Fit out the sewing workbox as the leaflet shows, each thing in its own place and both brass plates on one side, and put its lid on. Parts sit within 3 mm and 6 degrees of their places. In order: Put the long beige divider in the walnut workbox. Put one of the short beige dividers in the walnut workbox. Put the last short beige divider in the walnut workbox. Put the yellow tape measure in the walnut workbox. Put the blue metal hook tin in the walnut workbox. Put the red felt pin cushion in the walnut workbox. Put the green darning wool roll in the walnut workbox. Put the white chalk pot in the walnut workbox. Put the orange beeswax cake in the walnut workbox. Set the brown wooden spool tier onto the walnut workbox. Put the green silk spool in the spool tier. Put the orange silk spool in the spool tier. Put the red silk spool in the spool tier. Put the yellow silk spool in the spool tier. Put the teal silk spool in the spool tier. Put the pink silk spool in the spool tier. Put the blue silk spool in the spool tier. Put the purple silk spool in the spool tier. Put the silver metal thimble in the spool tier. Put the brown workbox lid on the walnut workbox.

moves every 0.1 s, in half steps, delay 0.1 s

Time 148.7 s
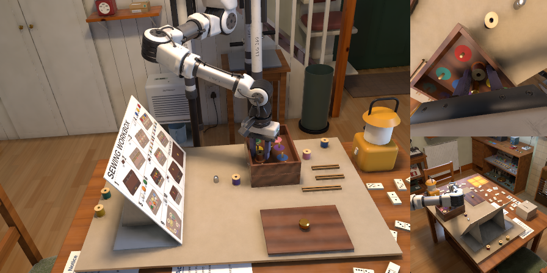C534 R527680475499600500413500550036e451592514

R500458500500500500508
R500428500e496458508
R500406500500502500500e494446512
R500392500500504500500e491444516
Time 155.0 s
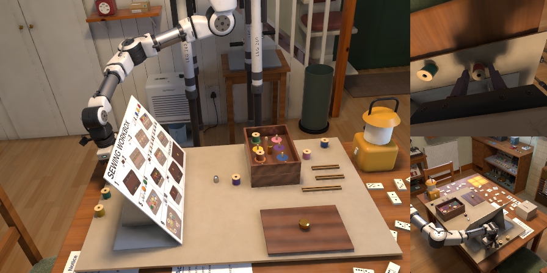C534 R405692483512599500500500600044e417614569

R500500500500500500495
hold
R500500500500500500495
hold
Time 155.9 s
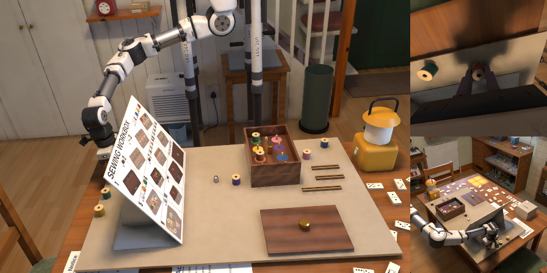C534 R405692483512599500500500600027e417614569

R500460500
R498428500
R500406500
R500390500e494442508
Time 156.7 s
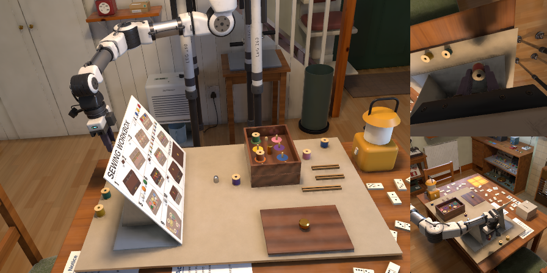C534 R405661483512599500500500600027e415598571

R500388500
R500388500e504446494
R504396498e508442494
R516408497
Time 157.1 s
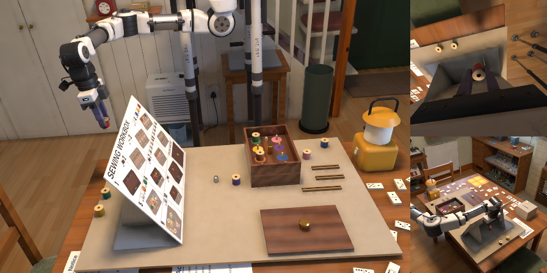C534 R405638483512599500500500600027e416586571

R530422495
R546438492502496500500
R562456490502492500500
R580474489500486500500e506480490
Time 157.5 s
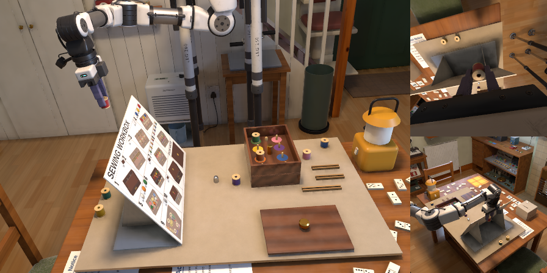C534 R410621482512599500499500600027e417578569

R595486485500480500500e506484486
R605494483500474498500e507492478
R611500482500470498500e507498470
R613502482500468498500e511496464
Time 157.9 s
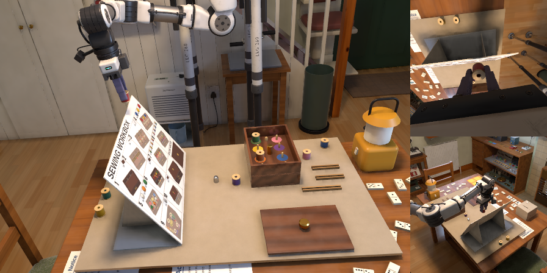C534 R429617479512599502485500599027e419575566

R613500482500468500500
R611498484500468500500
R611500484500468500500e520498449
R611500484500470498500e524494445
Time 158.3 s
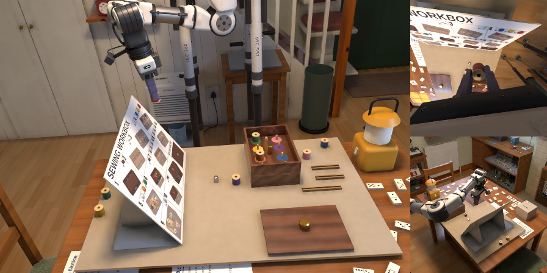C534 R450617475511599504466500594027e421574558

R613500482500470498500e528494439
R613500482500468500500e534496435
R613500482500468500500e538498433
R611500484500468500500e542498431
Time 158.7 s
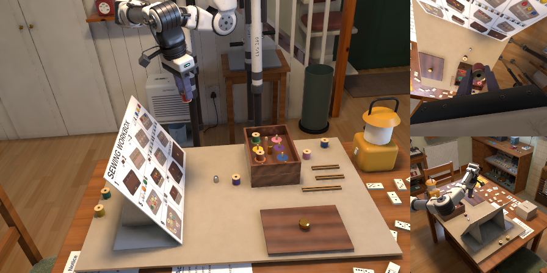C534 R476617471510599507443500582027e428573545

R611500484500468498500e548498432
R611500482500468498500e554498432
R613500482500468500500e560500432
R609504482498470500500e564502434
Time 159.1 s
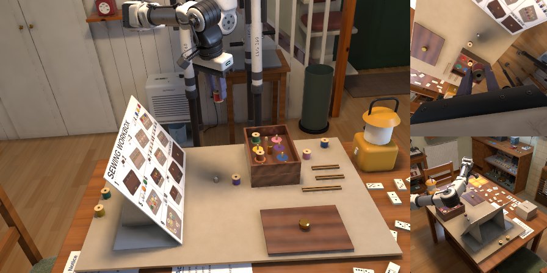C534 R499617468508599510426500567027e438572531

R601512483498472500500e562506440
R582526487500474498500e552514452
R566540490500476498500
R546560494500478500500
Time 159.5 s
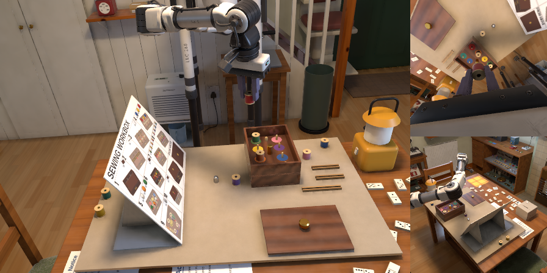C534 R520620464506599511413499550027e451574518

R528576495498476500500e517538479
R512596498500472500500e504546486
R504606500500470500500e500554490
R500612500500472500500e498558492
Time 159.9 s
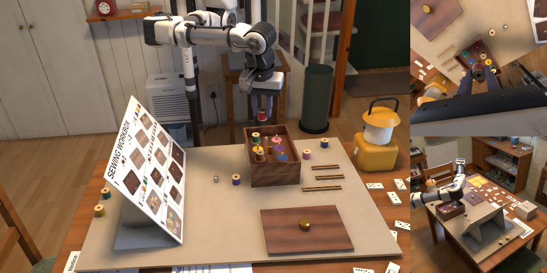C534 R527635463504599512406500533027e455582513

R500612500498474500500e500556494
R500602500498480498500e500552496
R500588500500488498500e502544496
R498566500500496500500
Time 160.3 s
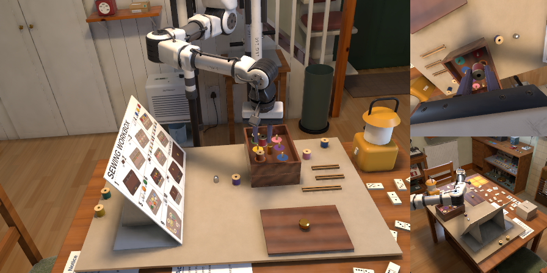C534 R527655463502599512401500517027e455594511

R500544502
R500520500
hold
R500500500
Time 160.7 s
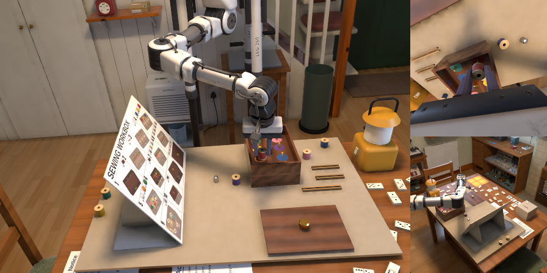C534 R527668463502599512401500513027e456599511

hold
hold
R500504500500498500500
R500508500
R500512500
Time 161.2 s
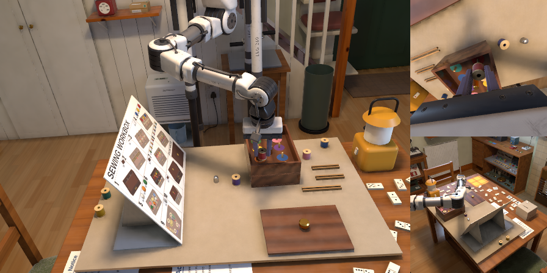C534 R527669463501599512401500513027e456599511

R500512500
R500512500
R502512500
R502512500
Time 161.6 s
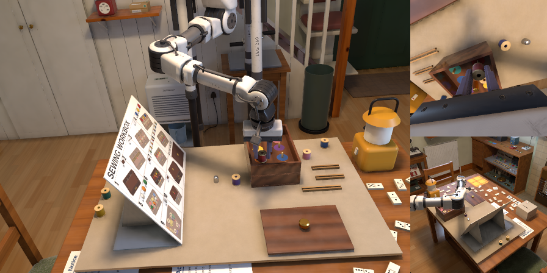C534 R527671463501599512401500513027e456600511

R500512500
R500512500
R500512500
R500512500
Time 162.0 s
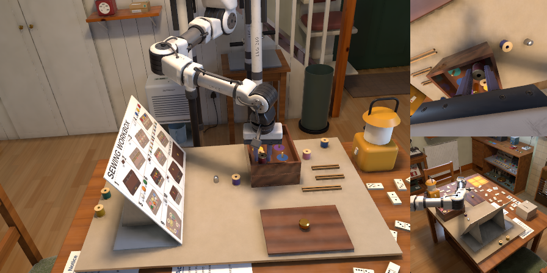C534 R527674463501599512401500513027e456602511

R500512500
R500512500
R500512500
R500512500
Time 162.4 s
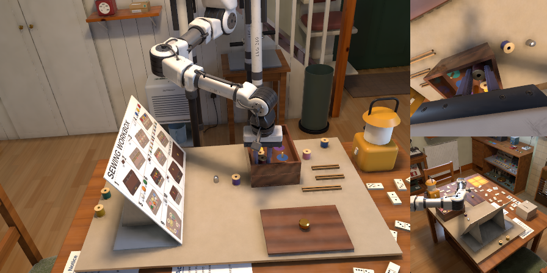C534 R527676463501599512401500513027e456603511

R500512500
R500512500
R500512500e504498498
R500510500
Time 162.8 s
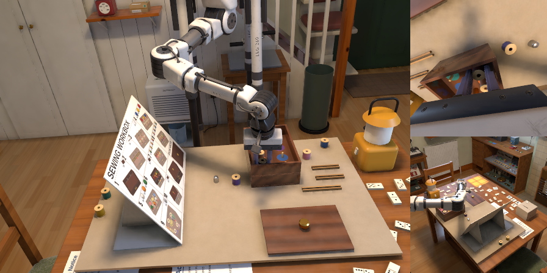C534 R527679463501599512401500513027e457605511

hold
R500502500
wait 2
R500502500500498500514
R500502500500498500507
hold
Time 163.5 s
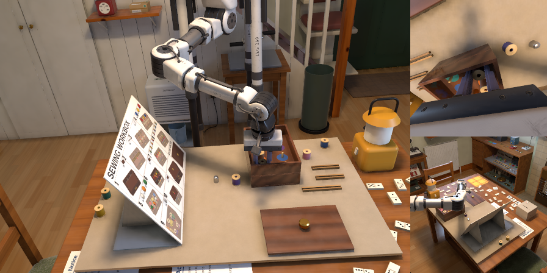C534 R527680463501599512401500512027e457604511

hold
hold
hold
hold
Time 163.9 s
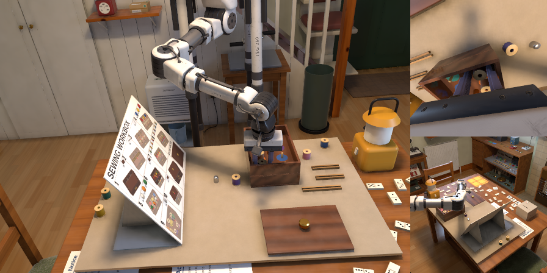C534 R527680463501599512401500512034e457604511

hold
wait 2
R500482500
R500458500500502500510
R500428500
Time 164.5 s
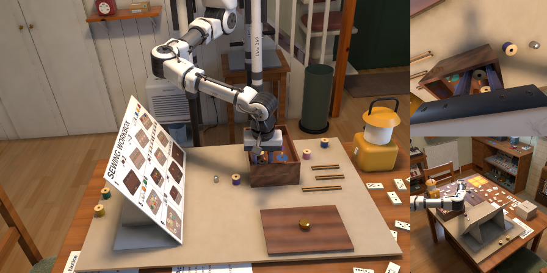C534 R527679463501599512401500512034e457604511

R498406500500504500500e492450504
R496390498498510500500e490438506
R496384498498518500500e490438508
R492384500498524500500e490442510
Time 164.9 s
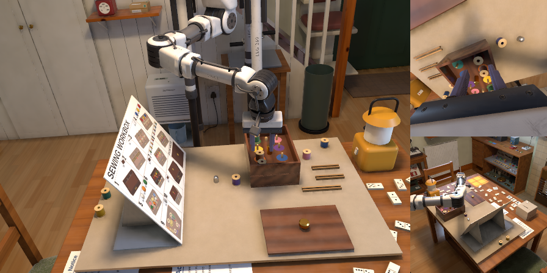C534 R527660463502599511401500516044e455595512

R488386500498528502500e492438514
R482388499498530502500e492440514
R476392497498528502500e489444518
R470404497498526500500e487448522
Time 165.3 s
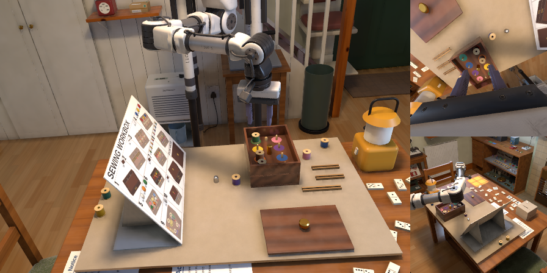C534 R524636463503600509406500534044e453582515

R466418497500522500500
R458436499500520502500
R450452498498518502500
R438472498498518500500e469484531
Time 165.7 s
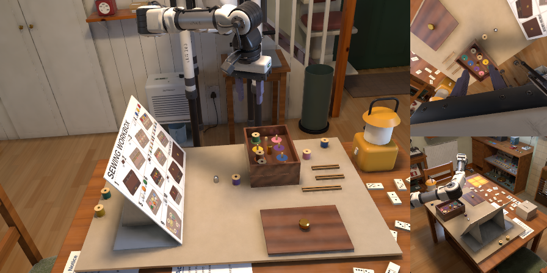C534 R517619463504600507413500549044e450573519

R424486497500520500500e463490537
R406496497498524502500e457496543
R392500494498528502500e452500550
R384500496498528502500e454500552
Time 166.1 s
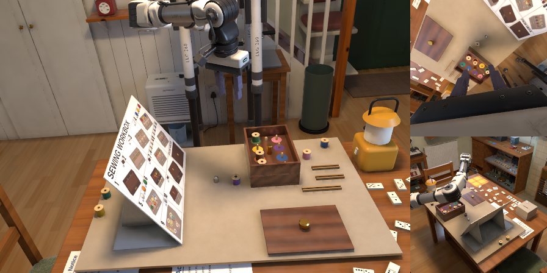C534 R502615462504600505422500562044e442571527

R384500496498528502500e458500551
R384500496498528504500e464500547
R384502496498530504500e469502543
R382502496498530504500e473502541
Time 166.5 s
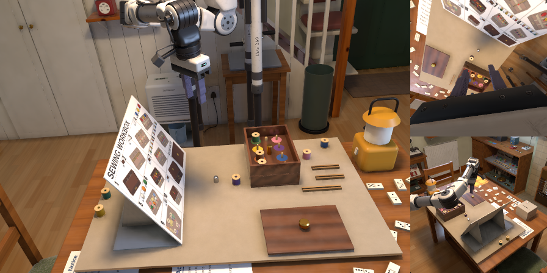C534 R478615461504600503436500577044e433571538

R384500496498530504500e477500537
R384500496500528504500e481500531
R384500496500528502500e485500526
R384502496498528502500e487502522
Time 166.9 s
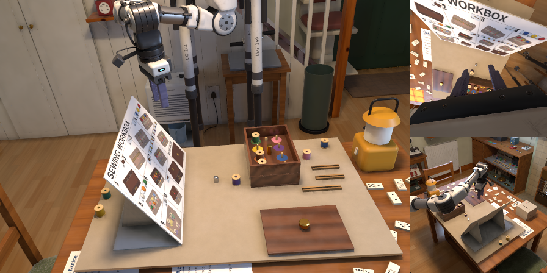C534 R453615461502600501454500589044e428572545

R384502496498526504500e492502514
R394506496500520504500e494506508
R408510497500512502500e496510502
R434516498500506502500e496512502
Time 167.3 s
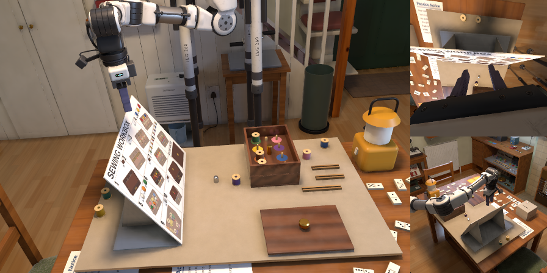C534 R430615460501600500471500596044e426572549

R458518499e496510500
R482512499
hold
hold
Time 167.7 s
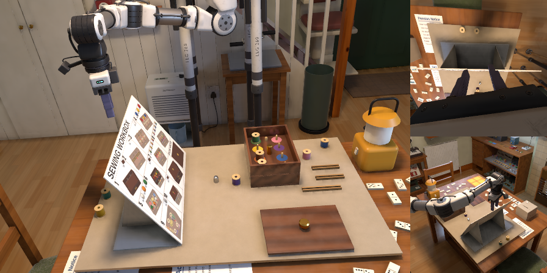C534 R420618460500600500473500596044e425574548

hold
hold
B503498500
B510491500
B520481500
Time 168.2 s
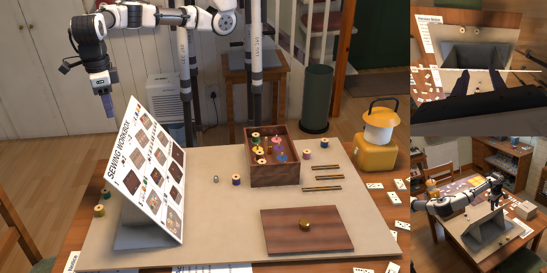C534 R420618460500600500473500596044e425574548

B529472500
B535466500
B537465500
B534468500
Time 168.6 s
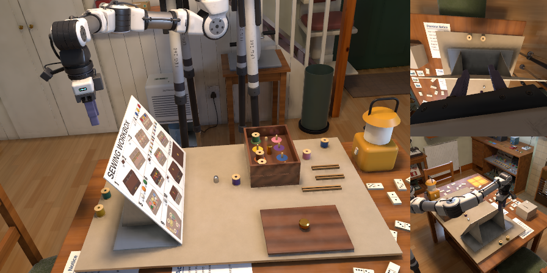C534 R409618449500600500473500596044e415574537

B527475500
B518483500
hold
hold
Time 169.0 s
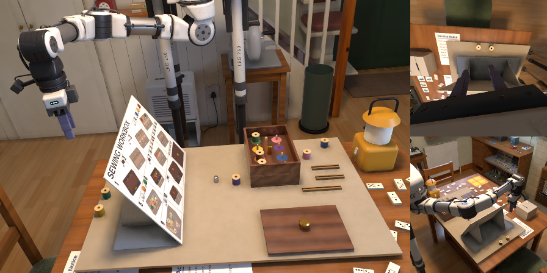C534 R398619436500600501473499596044e404574525

hold
hold
hold
hold
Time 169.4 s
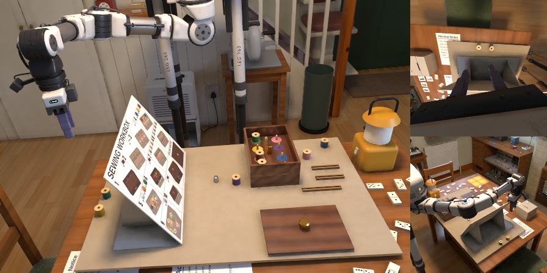C534 R398618437500600500473500596044e404574525

hold
hold
hold
R500514500
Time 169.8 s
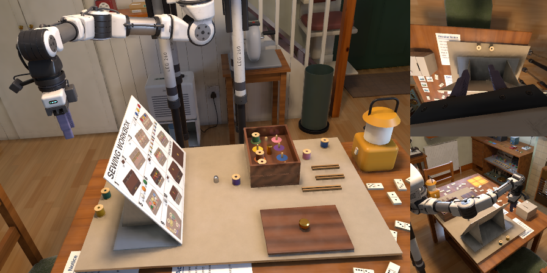C534 R398618437500600500473500596044e404574525

R500536500
R500568500
R500594500e488542504
R500610500e488548506
